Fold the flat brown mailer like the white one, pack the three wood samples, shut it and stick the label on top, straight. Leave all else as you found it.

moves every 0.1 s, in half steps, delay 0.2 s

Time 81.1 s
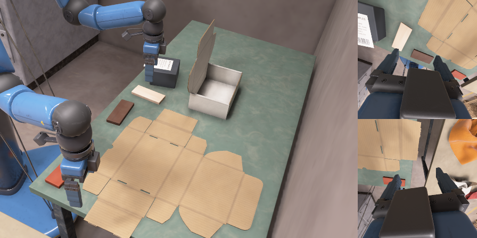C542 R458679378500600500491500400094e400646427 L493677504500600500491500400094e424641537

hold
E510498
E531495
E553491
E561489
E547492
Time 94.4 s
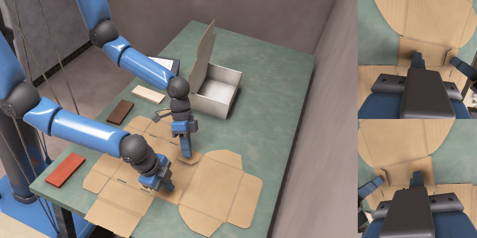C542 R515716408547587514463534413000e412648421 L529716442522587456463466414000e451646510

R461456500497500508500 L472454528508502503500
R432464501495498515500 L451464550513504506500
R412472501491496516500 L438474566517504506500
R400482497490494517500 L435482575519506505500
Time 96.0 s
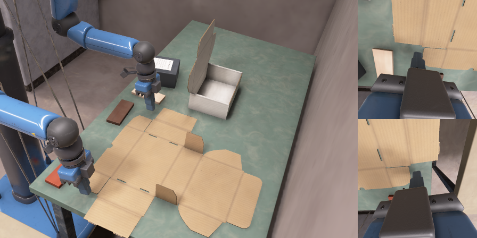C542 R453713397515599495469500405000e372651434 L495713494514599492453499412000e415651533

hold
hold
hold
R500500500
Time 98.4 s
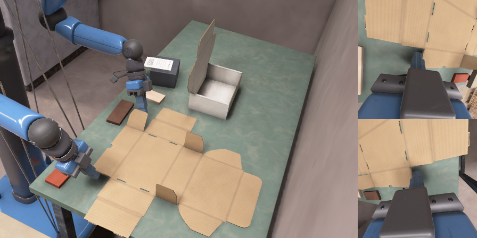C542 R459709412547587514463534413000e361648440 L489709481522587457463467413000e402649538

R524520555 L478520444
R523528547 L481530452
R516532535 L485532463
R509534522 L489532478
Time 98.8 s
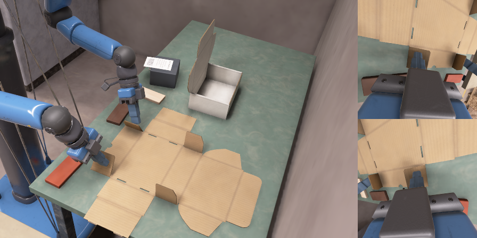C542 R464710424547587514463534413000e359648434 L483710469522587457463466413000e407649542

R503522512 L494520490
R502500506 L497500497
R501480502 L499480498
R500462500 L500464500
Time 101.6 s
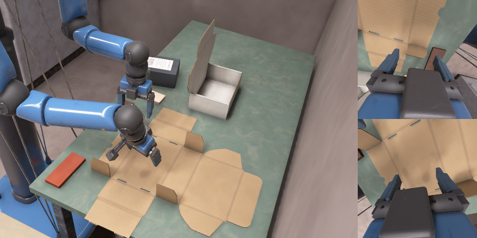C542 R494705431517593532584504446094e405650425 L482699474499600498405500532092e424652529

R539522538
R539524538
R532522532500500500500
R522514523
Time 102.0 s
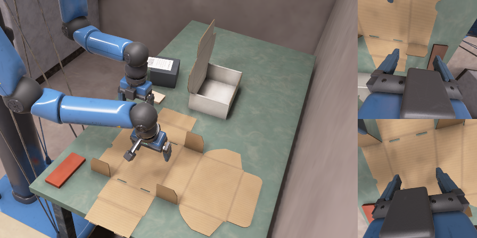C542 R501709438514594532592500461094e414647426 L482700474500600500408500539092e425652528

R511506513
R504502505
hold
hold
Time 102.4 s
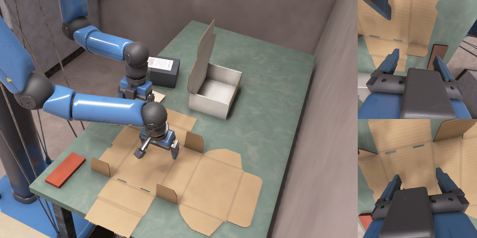C542 R507713443513594531592500461094e420645427 L483700474500600500408500539092e425652528

R501516502 L500506500
R500532504500498500500 L500516500
R499532503 L499530503
R500526500 L499540503
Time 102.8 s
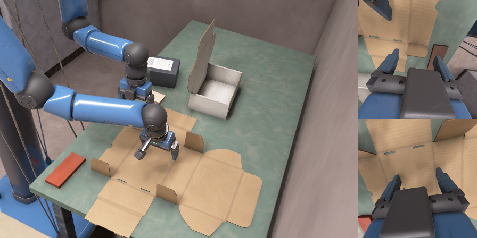C542 R507716444513594532592500461094e420645427 L482701474500600500408500539092e425652528

R500524500 L498546501500498500500
R498528501 L500546500
R498530501 L503534501
L508522499
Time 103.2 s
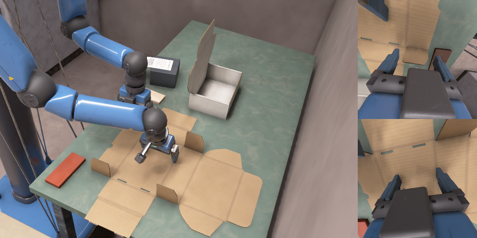C542 R507719444513594532592500462094e422644427 L482709475500600500408500538092e424652529

L516510496
L522498491
R498530501 L524488490
L524484490
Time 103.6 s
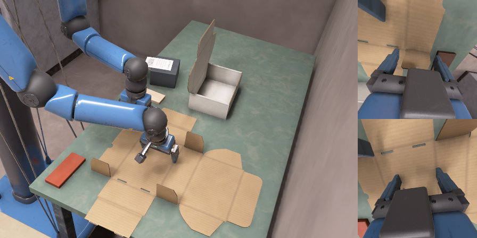C542 R507719444513594532592500462094e423644427 L483713475500600500408500538092e424652529

L524480490
L526476490
L532474487
L539474484
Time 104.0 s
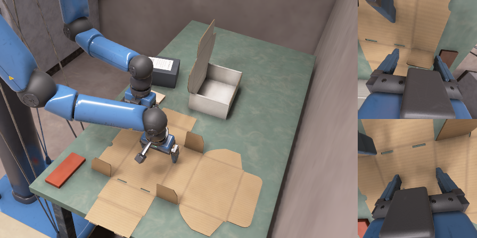C542 R507719444513594532592500462094e423644427 L487709473500600501408500538093e428652526

L546476482
L552482479
L554490479
L554498479
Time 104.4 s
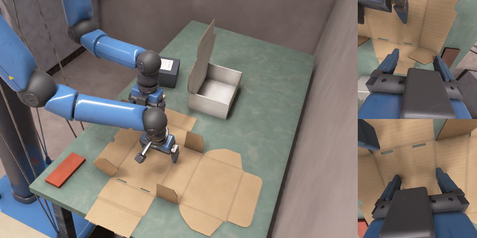C542 R507719444513594532592500462094e423644427 L493703471499600501408499539093e433652522

L552506479
L550512480
L546518482
R498528501500500500460 L541522484
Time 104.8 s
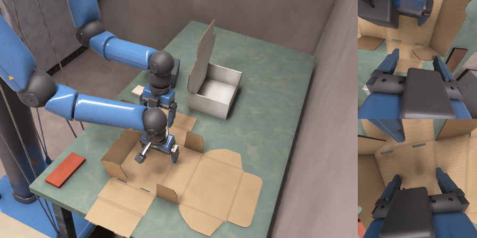C542 R507719444513594532592500462094e423644427 L502701467499600501408498539092e441650516

R497518497498500501460 L526520490
R493502494498500501460
R489470489496500501500
R486438486496500501460
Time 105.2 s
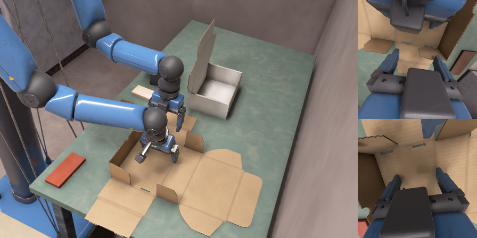C542 R507718444513594531592500462089e422644427 L509702464499600501408498538092e446648512

R476422488494500500468
R460426492494500502500
R448438499494500502500
R438454507495500504500
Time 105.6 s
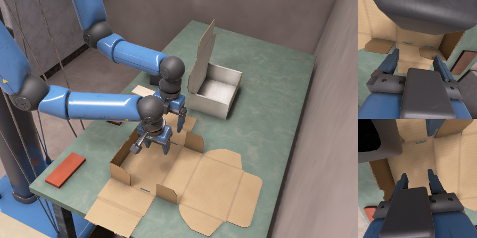C542 R502706441512595528592499462054e417647427 L509702464499600501408499538092e447648512

R430474519495500504500
R428494529
R439518531
R462540528
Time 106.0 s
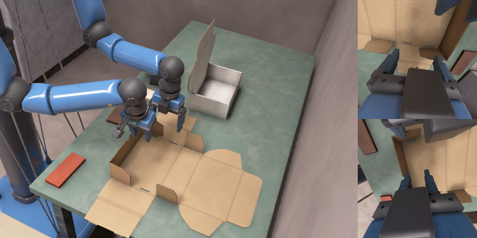C542 R488697444511596524592499462035e405650428 L509702464499600501408499538092e446648512

R485556523
R500564517
R507552512
R506534509
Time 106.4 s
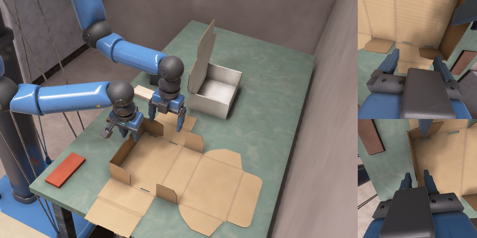C542 R481707450510596524592500462035e396652429 L509702464499600501408499538092e446648512

R501516504
hold
R500500500498500501500
R500500500498500501465
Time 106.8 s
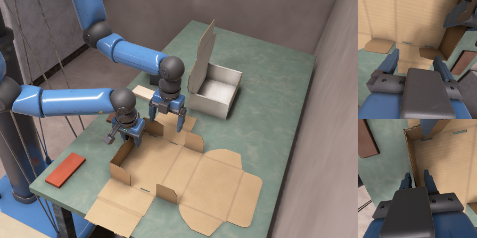C542 R482713451510596524592500462035e397651429 L509702464499600501408499538092e446648512

hold
hold
hold
hold
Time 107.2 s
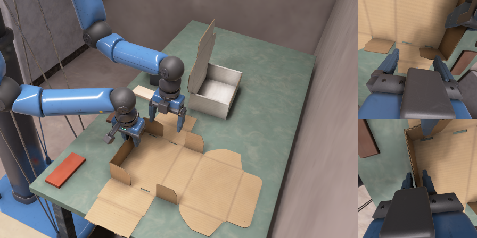C542 R482713451510597524592500462021e397651429 L509702464499600501408499538092e446648512

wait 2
R503508501
R503514503
hold
R501516504 L498508501
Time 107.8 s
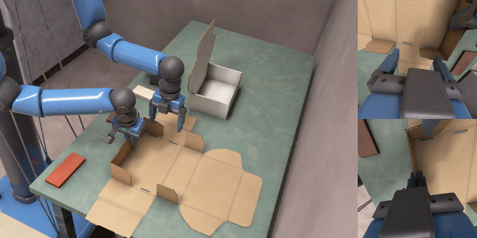C542 R482713451510597524592500462007e397651429 L509702464500600501408499538091e446648512

L506496500
L517482495
L541480484
L561492474
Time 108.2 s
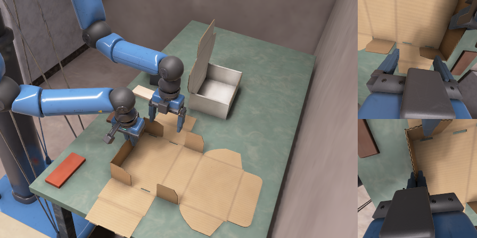C542 R482713451511597523592499462007e397651429 L509702463500600501408499539092e447648511

L571500472
L571500474
L565500474
L558500477
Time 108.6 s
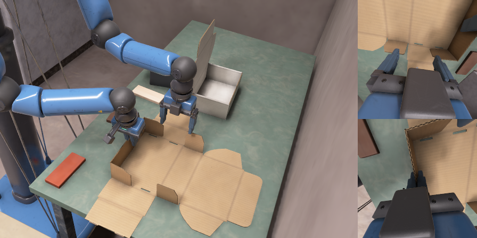C542 R482713451511597523592499462007e397651429 L520699459500600501408500538092e456643505

L545500484
L529502491
L514502497
hold
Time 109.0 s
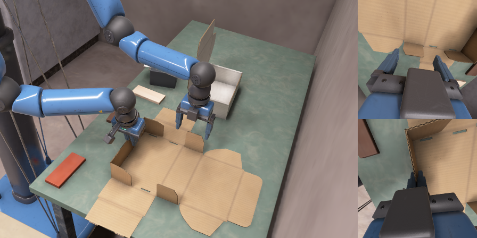C542 R482713451510597523592499462007e397651429 L533699454500600501408500538092e467636499

hold
hold
hold
hold
L504502500
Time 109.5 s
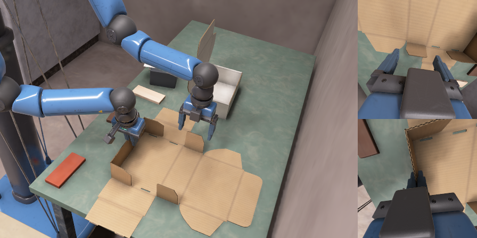C542 R482713451511597523592499462007e397651429 L534699453500600500408500538092e469635498

L506504500
hold
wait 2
L503508501
L503518501
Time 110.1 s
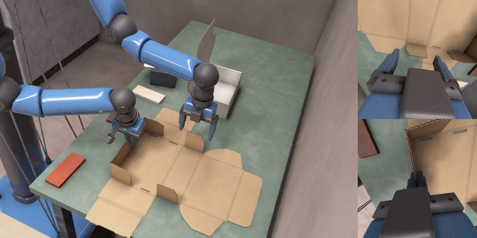C542 R482713451511597523592499462007e397651429 L534700453500600500408500538092e469635498

L503532501
L503542501
L503548501
L503546501
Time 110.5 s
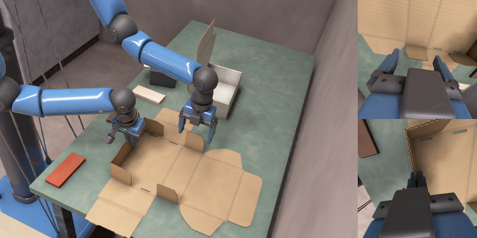C542 R482713451511597523592499462007e397651429 L534704453500600500408500538092e469635498

L503534501
L501522502
L493510505
L486500508
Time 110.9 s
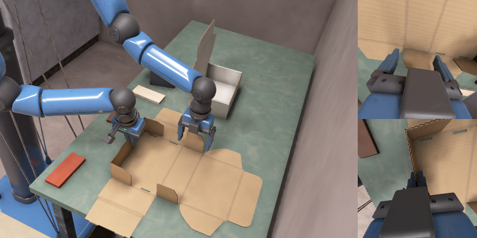C542 R482713451510597523592499462007e397651429 L534713453500600500408500538092e471633497

L484490509
L482484509
L480480510
L477480511
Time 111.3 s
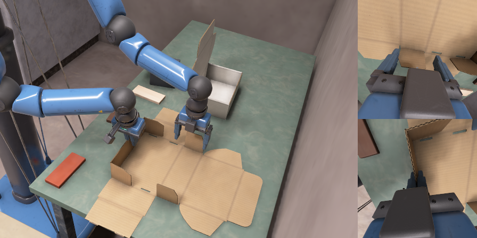C542 R482713451510597523592499462007e397651429 L532711455501600500408501538093e468636499

L471480514
L465480516
L460482518
L454488520
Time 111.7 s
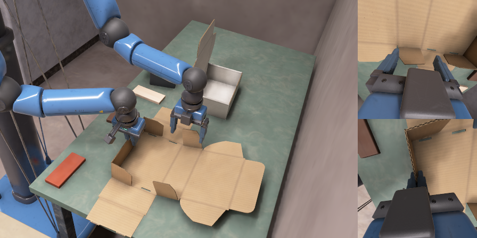C542 R482713451510597524593500463007e397651429 L527705456502600499408502538093e462640502

L452496521
L451502522
L451508522
L452516521
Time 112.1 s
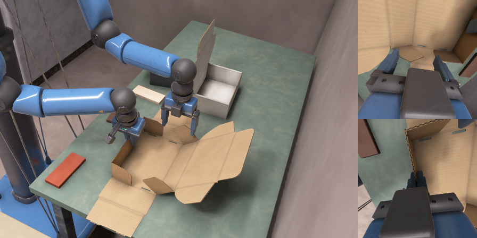C542 R482713451510597524593500463007e397651429 L519701460503600499408503538093e454645507

L457522521
L464526519503498507488
L478528511502498506500
L493528505500500504500
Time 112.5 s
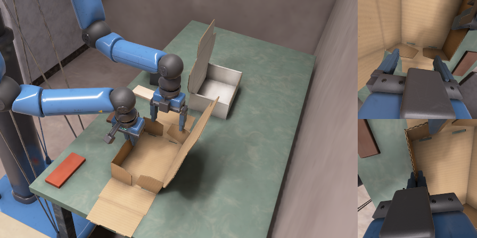C542 R482713451510597524593499463007e397651429 L510701464503600499408504538092e446648512

hold
L506522500500500500500
hold
R501516502500502500528
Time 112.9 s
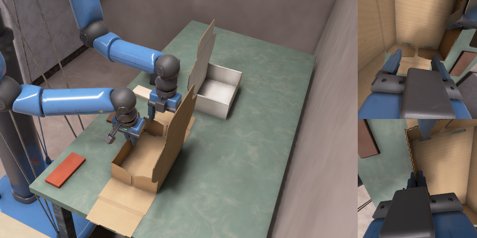C542 R482713451510597524593500462007e398651429 L507702465502600499408502538081e444649513

hold
hold
hold
hold
hold
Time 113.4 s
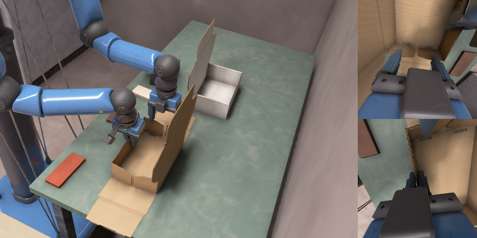C542 R482714452510597524593500462020e398651429 L508702465502600499408502538080e444649513

R504498499
R502488495
R501474491
R501450487
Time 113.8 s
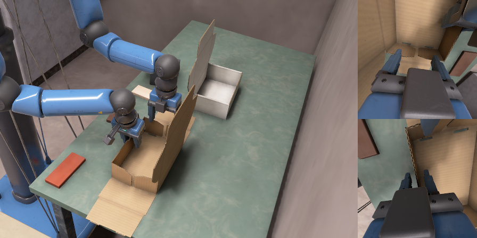C542 R482714452510597524592499462035e397651429 L508702465502600499408502538081e444649513

R498432479501502502465
R494436464497510503500
R490450444494520507500
R487470419491534510500
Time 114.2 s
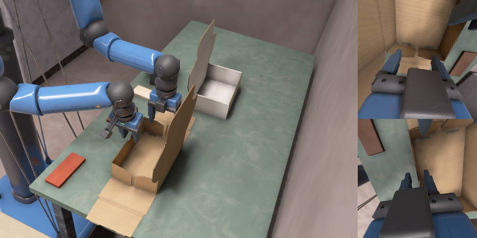C542 R481704449511597524592500461035e396652429 L508702465502600499408502538081e444649513

R485490398488548513500
R482498391488554513500
R482498391486554514500
R481498392486554514500
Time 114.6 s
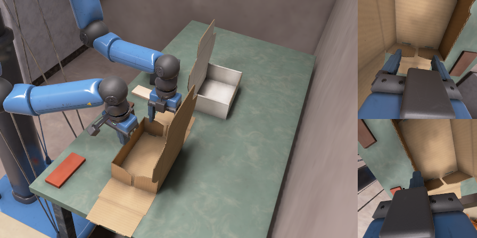C542 R477696432509598515580502439000e394652427 L508702465502600499408502538081e444649513

R482500391486554514500
R486506396490556513500
R492514404495556509500
R497522411495556504500
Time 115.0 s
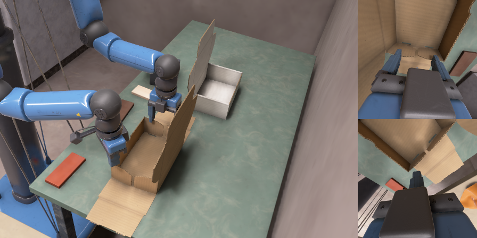C542 R472695408503600503548501413000e395652426 L508702465502600499408502538081e444649513

R500528414496556501500
R501530416498556501500
R502530418500556500500
R502532424500552500500
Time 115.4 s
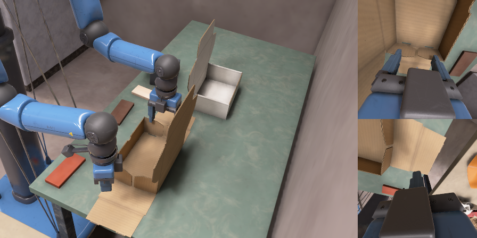C542 R470699389500600500507500400000e399651422 L508702465502600499408502538081e444649513

R499536434500546500500
R502546456498530501500
R504550479498514501500
R505542491
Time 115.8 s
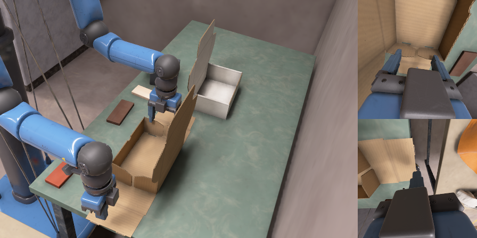C542 R469705372501600501468501405000e403650416 L508702465502600499408502538081e444649513

R504528499
R503516501
hold
hold
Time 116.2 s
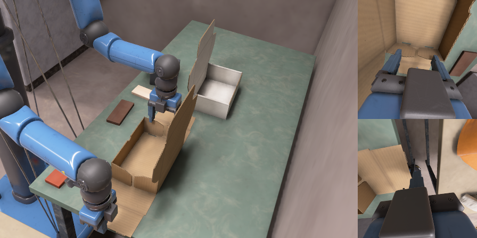C542 R469714369500600500462500408000e404649415 L508702465502600499408502538081e444649513

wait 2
R506502498
R508504499
R510504498
hold
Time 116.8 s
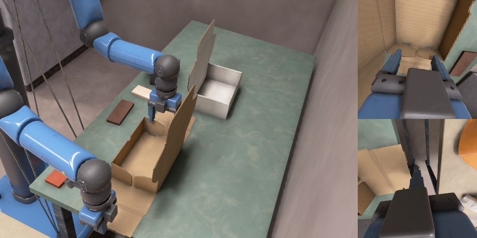C542 R469715369501600500462500407000e404649415 L508702465502600499408502538081e444649513

hold
R509516501501490502500
R514528503501480502500
R515528505500486500500
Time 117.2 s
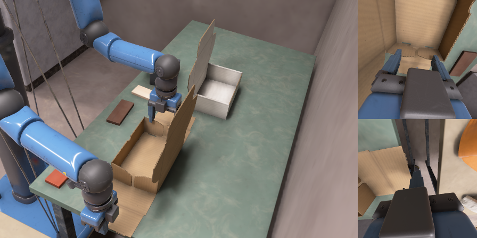C542 R470715369501600500462500407000e405649414 L508702464502600499408502538081e444649513

R512524508500494500500
R511516511
R509506512499500498500
R507496508496500484500
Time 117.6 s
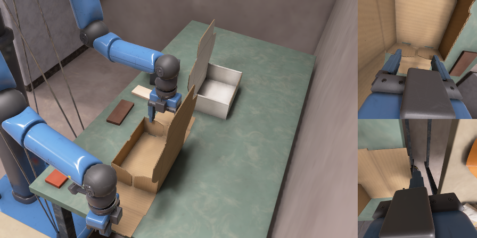C542 R472720371500600500472500404000e406648414 L508702465502600499408502538081e444649513

R507492506495500472500
R505490507499500464500
R505492507505502459500
R507494506517502461500
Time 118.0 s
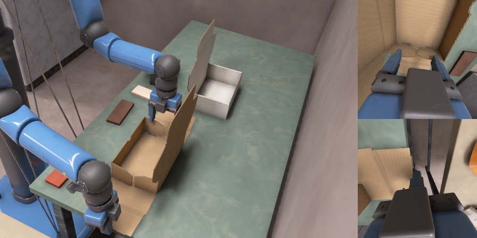C542 R472720372511599497471500404000e401650417 L508702464502600500408502538080e444649513

R507494508528502467500
R508492510537502474500
R507492512539504480500
R512488519534510482500
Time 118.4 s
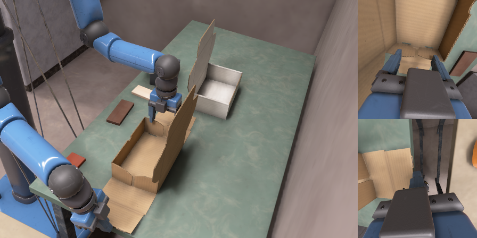C542 R473717372538592507472519406000e392652421 L508702464502600499408502538080e444649513

R516482530525518481510
R523474536515516483500
R527468541509510486520
R529458540503508486500
